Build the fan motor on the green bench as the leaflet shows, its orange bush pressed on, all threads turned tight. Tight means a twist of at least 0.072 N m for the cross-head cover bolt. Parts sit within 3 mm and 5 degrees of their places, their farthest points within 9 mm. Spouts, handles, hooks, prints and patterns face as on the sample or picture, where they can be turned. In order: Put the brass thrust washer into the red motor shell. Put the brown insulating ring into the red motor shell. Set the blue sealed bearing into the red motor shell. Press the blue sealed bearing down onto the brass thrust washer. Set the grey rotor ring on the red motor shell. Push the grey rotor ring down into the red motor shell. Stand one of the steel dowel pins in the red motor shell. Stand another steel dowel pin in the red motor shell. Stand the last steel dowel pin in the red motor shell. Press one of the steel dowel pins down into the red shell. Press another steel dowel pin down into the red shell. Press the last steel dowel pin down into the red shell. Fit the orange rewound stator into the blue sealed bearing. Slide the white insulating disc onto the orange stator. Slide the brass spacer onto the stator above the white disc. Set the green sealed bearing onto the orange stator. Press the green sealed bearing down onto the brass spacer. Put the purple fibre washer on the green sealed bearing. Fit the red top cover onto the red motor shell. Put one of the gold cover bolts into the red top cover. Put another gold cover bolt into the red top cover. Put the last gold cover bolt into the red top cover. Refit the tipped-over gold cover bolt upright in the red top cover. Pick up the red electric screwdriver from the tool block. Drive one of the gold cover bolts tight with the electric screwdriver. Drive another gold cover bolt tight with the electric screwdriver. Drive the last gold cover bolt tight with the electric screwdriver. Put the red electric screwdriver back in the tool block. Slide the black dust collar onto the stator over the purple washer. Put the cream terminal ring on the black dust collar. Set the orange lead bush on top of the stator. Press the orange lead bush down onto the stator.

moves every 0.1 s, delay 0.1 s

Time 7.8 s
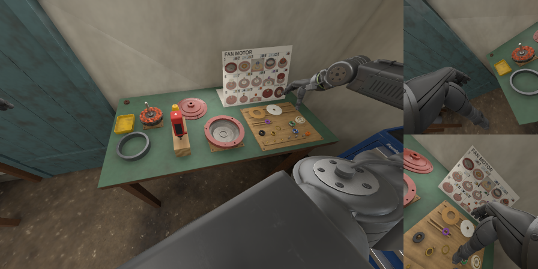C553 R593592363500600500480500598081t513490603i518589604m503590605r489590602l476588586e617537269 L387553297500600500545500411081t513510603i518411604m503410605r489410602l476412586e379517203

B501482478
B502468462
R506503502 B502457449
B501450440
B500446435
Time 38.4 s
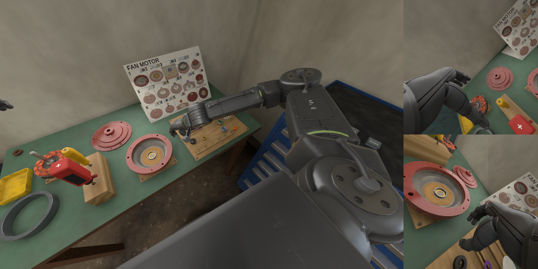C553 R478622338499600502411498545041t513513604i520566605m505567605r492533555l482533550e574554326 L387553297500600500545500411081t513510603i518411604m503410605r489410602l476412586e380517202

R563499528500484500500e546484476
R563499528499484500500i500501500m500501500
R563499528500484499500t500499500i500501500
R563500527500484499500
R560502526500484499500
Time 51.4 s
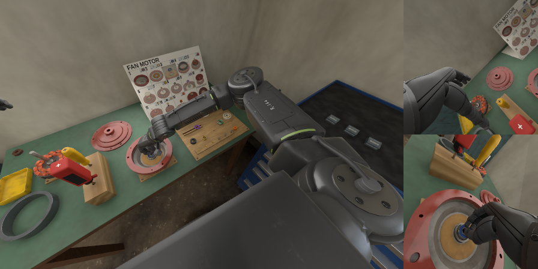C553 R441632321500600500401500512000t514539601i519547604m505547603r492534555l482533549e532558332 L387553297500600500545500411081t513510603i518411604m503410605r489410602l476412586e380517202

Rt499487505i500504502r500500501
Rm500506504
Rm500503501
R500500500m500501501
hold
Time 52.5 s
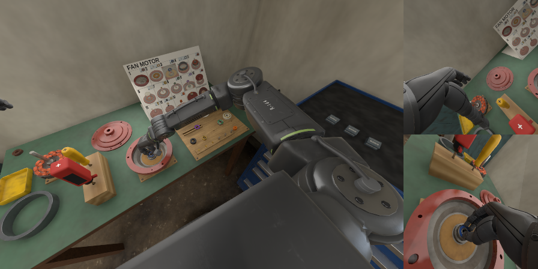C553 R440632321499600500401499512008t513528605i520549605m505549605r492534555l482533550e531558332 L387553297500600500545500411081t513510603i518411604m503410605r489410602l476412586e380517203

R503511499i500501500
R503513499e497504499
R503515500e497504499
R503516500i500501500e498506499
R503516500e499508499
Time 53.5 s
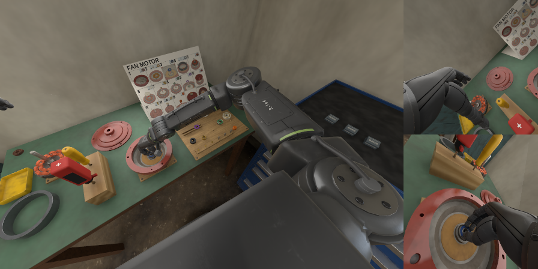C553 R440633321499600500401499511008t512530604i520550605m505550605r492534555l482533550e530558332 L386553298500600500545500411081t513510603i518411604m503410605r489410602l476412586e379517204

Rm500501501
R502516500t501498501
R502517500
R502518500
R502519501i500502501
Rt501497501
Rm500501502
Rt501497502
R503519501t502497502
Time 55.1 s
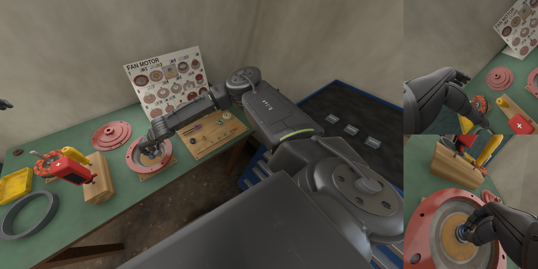C553 R440633321500600500401500511011t513528604i520551605m505553605r492534555l482533550e530557332 L387553297500600500545500411081t513510603i518411604m503410605r489410602l476412586e380517203

R502491498t501491501i501506500
R502483498t500496501i500498500m500499500
R502476499t498503499i499495499m500496499
R502473499t498506499
R501473499
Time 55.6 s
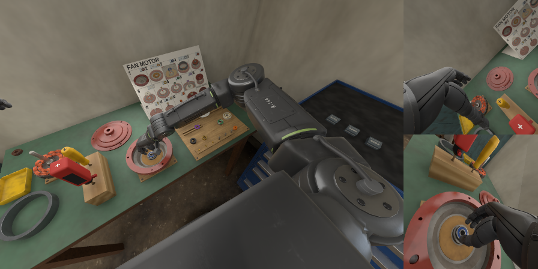C553 R440627320500600500401500512022t514521605i520555605m505556605r492534555l482533550e532553332 L387552297500600500545500411081t513510603i518411604m503410605r489410602l476412586e380517202

R501479500i500499500m500499500
R501487500
hold
hold
hold
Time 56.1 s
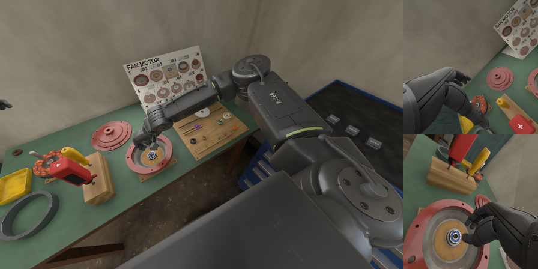C553 R440621320500600500401500512017t513525604i520554605m505554605r492534555l482533550e533550332 L387553297500600500545500411081t513510603i518411604m503410605r489410602l476412586e380517202

hold
hold
hold
R501501499
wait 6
Rt500499500i500502501
Rt500492501i500511502m500505501r500499504
Rt500479502i499523502m500517502r499501521l501498511
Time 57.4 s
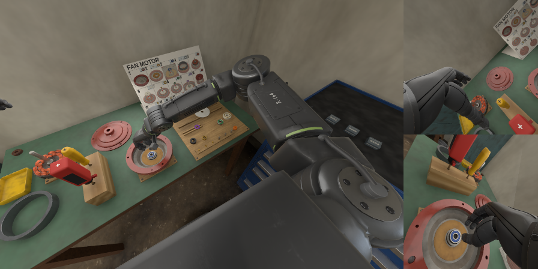C553 R440621320500600500401500512018t513524605i520555606m505554605r492534555l482533550e533550332 L387553297500600500545500411081t513510603i518411604m503410605r489410602l476412586e380517202

Rt500470500i498527500m499527502r497523543l499508532
Rt500472497i498525496m498529499r498551542l495534540
Rm498521498r499552525l493552526
Rt500492498r500532506l495544507
Rm500504499r500515498l499523496
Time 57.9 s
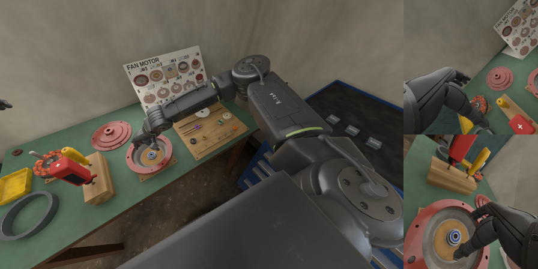C553 R440621320500600500401500512081t513491604i518585605m503588606r489580604l477571592e533550332 L387553297500600500545500411081t513510603i518411604m503410605r489410602l476412586e380517202

Rr500507499l500511495
R502499500
R504499501500501500500 B500501502
R506499502r500501500 B500501504
R508500503500502500500 B499502506
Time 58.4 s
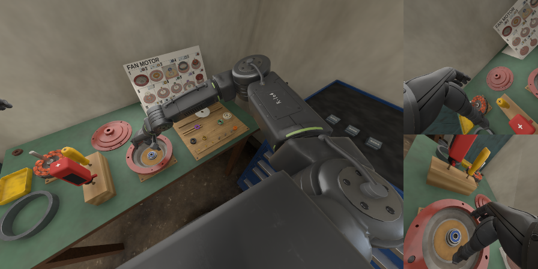C553 R441621321500600500401500512081t512490603i518586605m503590605r490590602l476588586e533550332 L387553297500600500545500411081t513510603i518411604m503410605r489410602l476412586e380517202

R510500505 B499503508
R513500507500502500500 B499504510
R516499509500503500500 B499504512
R518499511500504500500e515496501 B499504513
R521499512500504500500 B499505515
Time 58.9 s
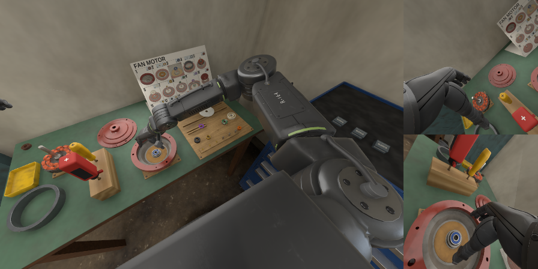C553 R446621324500600500401500516081t512489603i518586605m503590605r490590602l476588586e539550333 L387553297500600500545500411081t513510603i518411604m503410605r489410602l476412586e380517202

R523500513500504500500 B498506517
R525500513500505500500 B498506518
R527499513500505500500 B498506519
R529499514500505500500 B498507520
R531500515500505499500 B498507522
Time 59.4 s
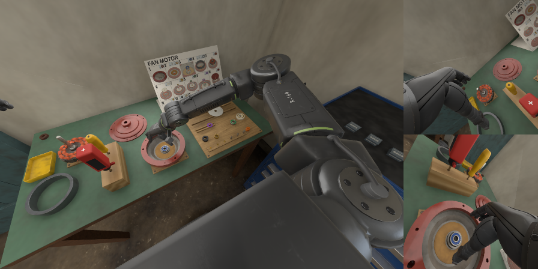C553 R455621329500600500402500522081t512489603i518586605m503590605r490590602l476588586e548550333 L387553297500600500545500411081t513510603i518411604m503410605r489410602l476412586e380517201

R532500515500506499500 B498508522
R533500515500506500500 B498508523
R534499515500506500500e530497495 B498508523
R535499514500506500500e530496493 Le501498502 B497508524
R536499514500507500500e529496492 B497508524
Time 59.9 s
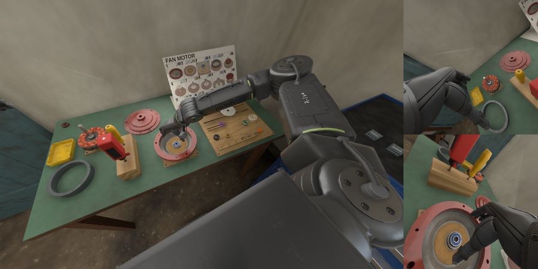C553 R470622336500600500405500531081t512489603i518586605m503590605r490590602l476588586e562550330 L387554297500600500545500411081t513510603i518411604m503410605r489410602l476412586e380517202

R536500513501507500500 B498508523
R536500513500506499500 B498508523
R535500512500506499500 B498507523
R534500511500506500500 B498507523
R534499510500506500500 B498507521
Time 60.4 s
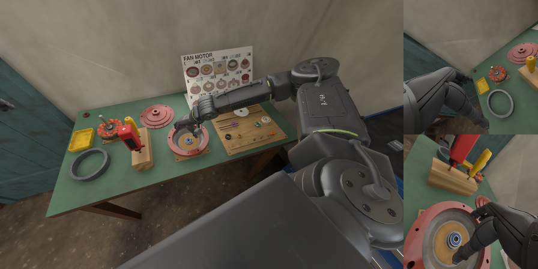C553 R484622342500600500408500539081t512489603i518586605m503590605r490590602l476588586e575549326 L387554297500600500545500411081t513510603i518411604m503410605r489410602l476412586e380517202

R533499509500506500500 B498507520
R531499508500505500500 B498507520
R529500507500505500500 B498506519
R527500506500505500500 B498506517
R525500505500504500500 B498505515
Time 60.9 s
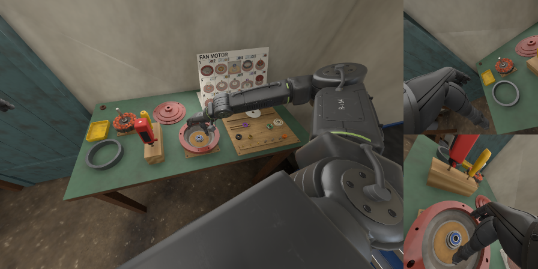C553 R496622345500600500411500546081t512489603i518586605m503590605r490590602l476588586e585550320 L387554297500600500545500411081t513510603i518411604m503410605r489410602l476412586e380517202

R523499504500504500500 B499505513
R520499503 B499504512
R517500503500503499500 B499503510
R515500502 B499503508
R512500502500502500500 B500502506
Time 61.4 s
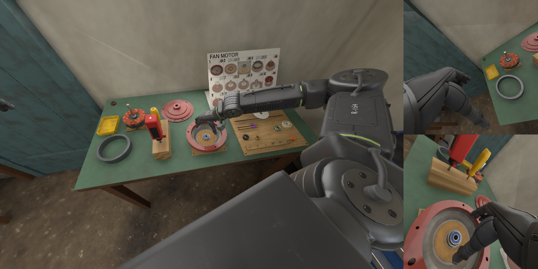C553 R505622347500600500414500550081t512489603i518586605m503590605r490590602l476588586e591550315 L387554297500600500545500411081t513510603i518411604m503410605r489410602l476412586e380517203

R509499501 B500501504
R505500501500501500500 B500501503
R503500500
hold
hold
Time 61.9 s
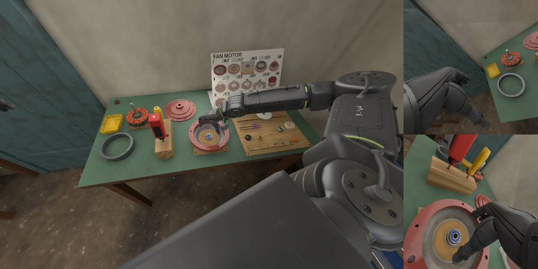C553 R507622348500600500414500551081t512489603i518586605m503590605r490590602l476588586e593550314 L387554297500600500545500411081t513510603i518411604m503410605r489410602l476412586e380517203

hold
R498492496501500501500t500505501i500496500m500494500r500494500l500496502
R493485490501500502500t500511501i500491500m500489500r500489500l500492504
R483482480502500503500t500513501i500491500m500488500r500489500l500492504
R474483469502500504500t500513500m500488500r500489500l500494503
R465489458503500505500t500512500i500493499m500488500r500489500l501493503
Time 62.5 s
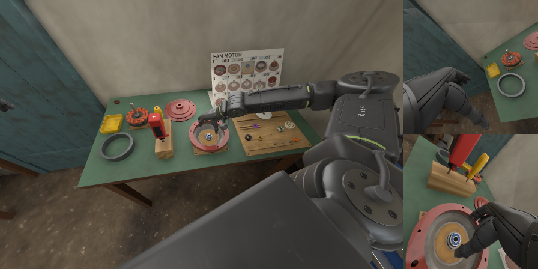C553 R502617343498600502414497551061t513503605i518576606m503577605r490578602l476580590e593550314 L387554297500600500545500411081t513510603i518411604m503410605r489410602l476412586e379517203

R459493452503500506500t500512500i500490500m500488500r500489500l501491502
R456497448504500507500t500507500i500490500m500488500r500489500l501489501
R455498447504499507500t500504500m500495500r500495500l500489500e462515524
R455499446504499507500t500503500i500495500m500496500r500495500l500497499e455516526
R454499447503500507500t500503500i500496500l500497500
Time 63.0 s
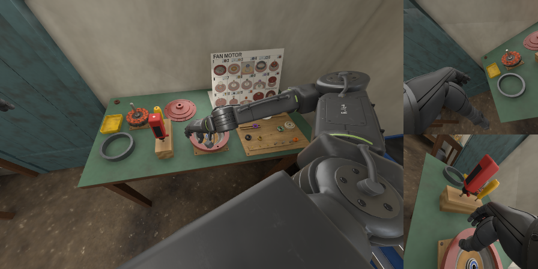C553 R486616325491599507415489551039t513513605i518565606m503563605r490565602l477566592e580555323 L387554297500600500545500411081t513510603i518411604m503410605r489410602l476412586e380517203

R452499449503500508500t500504500
R449500454503500508500t501509499i500494499m500497499l500498500
R444500465504500507500t500501500i500500499m500499500e428525515
R439501477504500507500i500501500e427521509
R436502493504500507500m500501500e436514505
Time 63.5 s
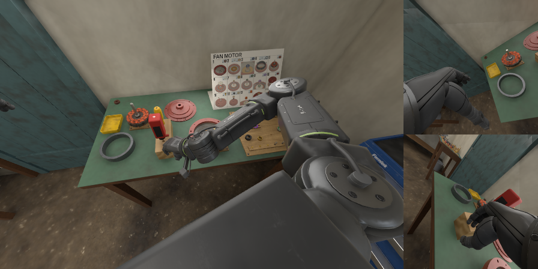C553 R464616307481598512416478550029t513519604i518560605m503561605r490563602l477564592e553566331 L387554297500600500545500411081t513510603i518411604m503410605r489410602l476412586e380517203

R435502506504499507500t500499500e445511500
R436502516504499507500e452508497
R437503522504500507500e456507495
R437503525504500507500e458507493
R438504525504500507500e460508491
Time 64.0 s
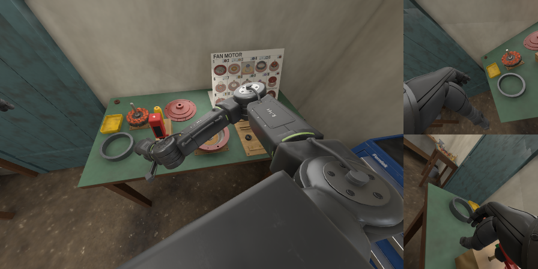C553 R437617311472595517418468548032t513517604i518562606m503562605r490563602l477564592e531569330 L387554297500600500545500411081t513510603i518411604m503410605r489410602l476412586e380517202

R442507524504500507500e461510488
R448512523503500506500e464513486
R458518519503500505500e470514486
R469523515502500504500
R482523510
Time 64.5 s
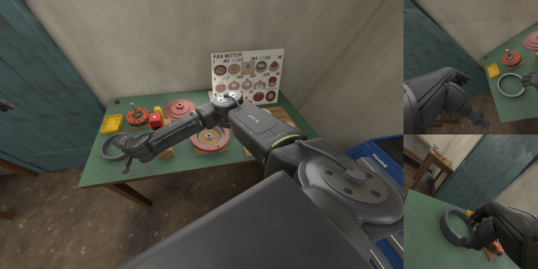C553 R415622319465592520421460547032t513517604i518562606m503562605r490563602l477564592e517574324 L387554297500600500545500411081t513510603i518411604m503410605r489410602l476412586e380517202

R491521507
R498514504
hold
hold
R501500500
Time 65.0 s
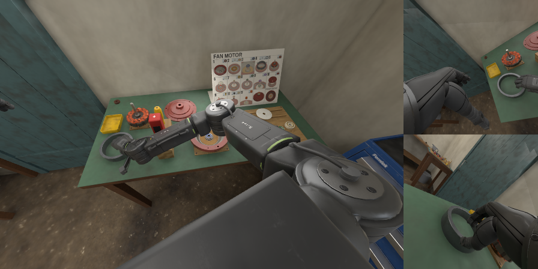C553 R411629321464591521422458546032t513517604i518562606m503562605r490563602l477564592e515578322 L387554297500600500545500411081t513510603i518411604m503410605r489410602l476412586e380517202

hold
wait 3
R501498500
hold
hold
hold
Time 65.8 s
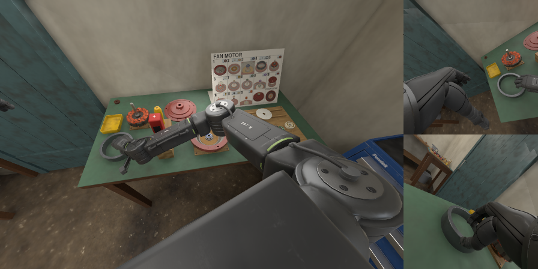C553 R410629322464591521422458546032t513517604i518562606m503562605r490563602l477564592e515578322 L387554297500600500545500411081t513510603i518411604m503410605r489410602l476412586e380517202

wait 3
R500507501
R499514503
R499519503
R499520502
R500517501
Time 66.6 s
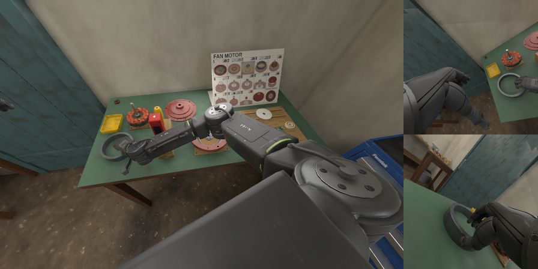C553 R410635323464591521422458546032t513517604i518562606m503562605r490563602l477564592e514581320 L387554297500600500545500411081t513510603i518411604m503410605r489410602l476412586e380517202

R501513500e497506496
R502508500
hold
hold
hold
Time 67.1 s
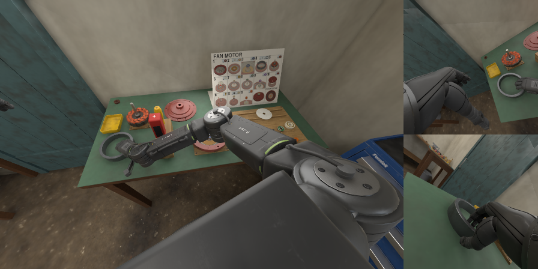C553 R410638323464591521422458546032t513517604i518562606m503562605r490563602l477564592e514583319 L387554297500600500545500411081t513510603i518411604m503410605r489410602l476412586e380517202

R501499499
hold
Rt500505500i500494500m500496500r500494500l500495500
hold
Ri500494500m500496500r500494500l500495500
Rt500504500i500494500m500496500r500494500l500495500
Rt500504500i500494500m500496500r500494500l500495500
Ri500494500m500496500r500494500l500495500
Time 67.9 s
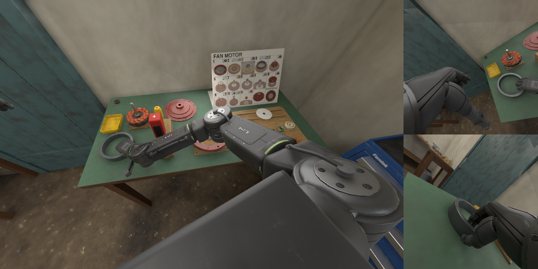C553 R410638323464591521422458546020t513523604i518554606m503556605r490555603l477557592e514583319 L387554297500600500545500411081t513510603i518411604m503410605r489410602l476412586e380517202

Rt500504500i500494499m500496500r500494500l500495500
Rt500499500i500494500m500496500r500494500l500495500
Ri500499500m500496501r500494499l500501500
Rm500496500r500499499
Rm500495500l500502500
